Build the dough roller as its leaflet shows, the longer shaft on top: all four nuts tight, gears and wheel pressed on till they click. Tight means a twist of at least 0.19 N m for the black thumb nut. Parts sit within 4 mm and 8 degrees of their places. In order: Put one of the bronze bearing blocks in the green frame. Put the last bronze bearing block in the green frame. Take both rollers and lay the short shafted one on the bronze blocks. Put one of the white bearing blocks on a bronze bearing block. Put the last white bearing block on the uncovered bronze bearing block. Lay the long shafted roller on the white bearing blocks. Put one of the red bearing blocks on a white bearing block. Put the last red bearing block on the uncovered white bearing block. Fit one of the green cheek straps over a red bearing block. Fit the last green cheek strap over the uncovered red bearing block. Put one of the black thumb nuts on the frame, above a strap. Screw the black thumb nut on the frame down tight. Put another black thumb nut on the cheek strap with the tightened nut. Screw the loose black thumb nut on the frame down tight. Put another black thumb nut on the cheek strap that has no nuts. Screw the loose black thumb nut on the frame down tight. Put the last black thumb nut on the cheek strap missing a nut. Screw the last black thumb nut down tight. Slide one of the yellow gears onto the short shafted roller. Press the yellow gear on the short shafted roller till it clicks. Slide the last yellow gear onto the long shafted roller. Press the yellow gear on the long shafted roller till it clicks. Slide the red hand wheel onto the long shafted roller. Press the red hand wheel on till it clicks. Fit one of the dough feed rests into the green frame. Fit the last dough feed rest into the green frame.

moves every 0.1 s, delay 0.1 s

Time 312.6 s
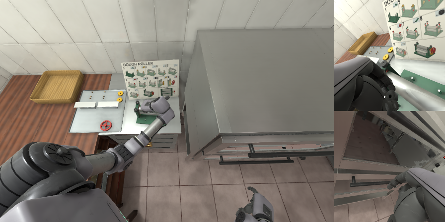C563 R586682228500600500568500574062t515494624i525599625m505544574r489540566l473537559e511654159 L467696354500600500586500449017t515469624i522438625m505438625r488457556l472460552e446652271 E543563

L546493524500489500500
L534495517500492500500
L523496512500494500500
L510499505
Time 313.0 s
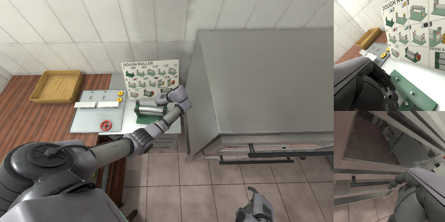C563 R586682229500600500568500574062t515494624i525599625m505544574r489540566l473537559e511654159 L487693364500600500593500464017t515469624i522438625m505438625r488457556l472460552e467640286 E543563

Lt504474490l500499499
hold
hold
L500504500
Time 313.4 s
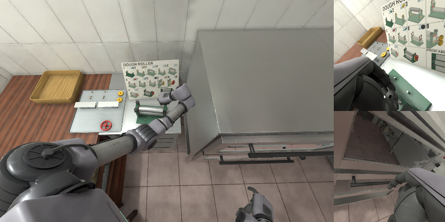C563 R586682228500600500568500574062t515494624i525599625m505544574r489540566l473537559e511654159 L490693365500600500594500466017t515469624i522438625m505438625r488457556l472460551e470637288 E543563

L499508500501501499500
L499510500
L499510500
L500509501
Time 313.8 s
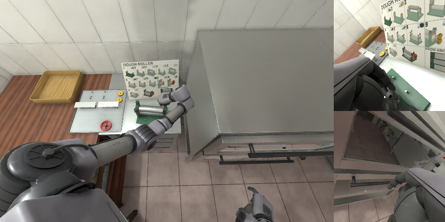C563 R586682228500600500568500574062t515494624i525599625m505544574r489540566l473537559e511654159 L489696365500600500594500466017t516470624i522438625m505438625r488457556l472459551e469638288 E543563

L500508500
L500506500
L501503500
hold
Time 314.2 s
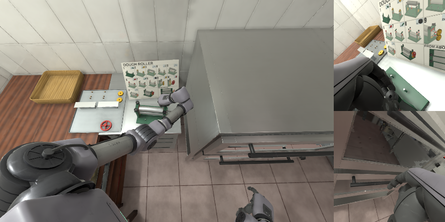C563 R586682228500600500568500574062t515494624i525599625m505544574r489540566l473537559e511654159 L489699365500600501594500466017t516470624i522438625m505438625r488457556l472459551e469637288 E543563

hold
L500501500t501487496i499508497m500507497
Lt500501500i500501500m500501500
Li500499500m500499500
hold
Lt500499500i500499500m500499500
Lt500501500i500499500m500499500
Lt500504500i501495500m500495500
Lt500508500i501490500m500490500r500502505l500501504
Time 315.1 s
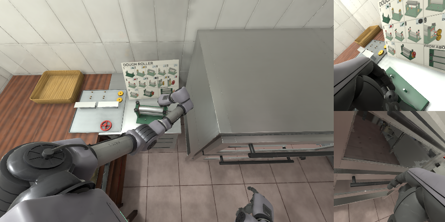C563 R586682228500600500568500574062t515494624i525599625m505544574r489540566l473537559e511654159 L489699365500600501594500466022t515472624i522436626m505436626r488457556l472459551e469637288 E543563

Li501492499m500491499r500501505
Lt500503501i500496500m500496500r500500506l500501504
Lr500501505l500501504
Lt500499500r500501505l500501504
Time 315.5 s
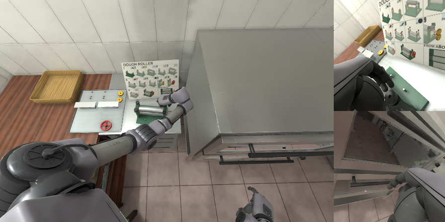C563 R586682228500600500568500574062t515494624i525599625m505544574r489540566l473537559e511654159 L489699365501600501594500466037t515479624i523428625m505427625r488459560l472460554e469637288 E543563

Lm500501500l500501504
Ll500501502
L495500498l500501501
L485499494
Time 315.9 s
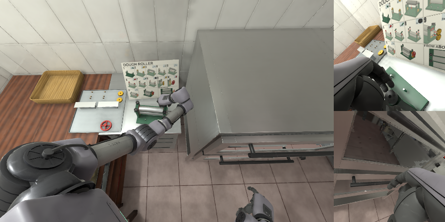C563 R586682228500600500568500574062t515494624i525599625m505544574r489540566l473537559e511654159 L489699365501600501594500466036t515478624i523428626m505428625r489460566l473462559e469637288 E543563

L479499494
L480500498
L483500505t500496500
L487499511
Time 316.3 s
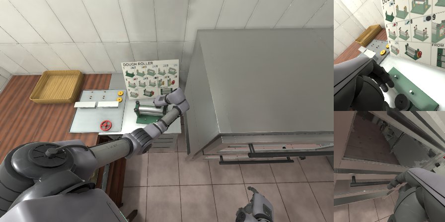C563 R586682228500600500568500574062t515494624i525599625m505544574r489540566l473537559e511654159 L483699363501600501594500465040t514483625i523428626m505428625r489460566l473462559e463642285 E543563

L493499516500500501500t502493500
L501499518t504493500
L509499516t505496500
L515499510t505500500
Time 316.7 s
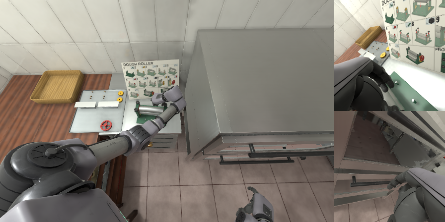C563 R586682228500600500568500574062t515494624i525599625m505544574r489540566l473537559e511654159 L479699367499600500594501465034t511477624i523428626m505428625r489460566l473462559e462640289 E543563

L517500503t504503500
L516501496t502505500
L512501490t500507501
L507501485t497509501
